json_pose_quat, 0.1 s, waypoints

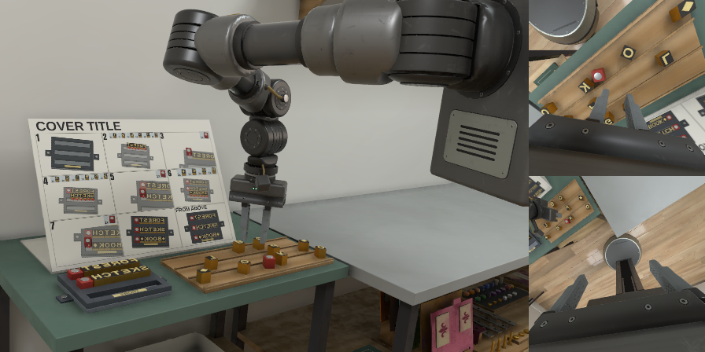R 317 8 451, 0 0 -100, 0 -100 0, 110. L 512 281 62, 0 0 -100, 52 85 0, 29. Camera -509 710 430, 90 -39 -21, -37 -92 10
{"right": {"position": [0.317, 0.008, 0.451], "rotation": [0.000, 1.000, -0.001, 0.000], "gripper": 0.110}, "left": {"position": [0.512, 0.281, 0.062], "rotation": [0.002, -0.271, -0.963, -0.001], "gripper": 0.029}}

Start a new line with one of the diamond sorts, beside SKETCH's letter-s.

{"left": {"position": [0.536, 0.199, 0.063], "rotation": [0.002, -0.189, -0.982, -0.003], "gripper": 0.030}}
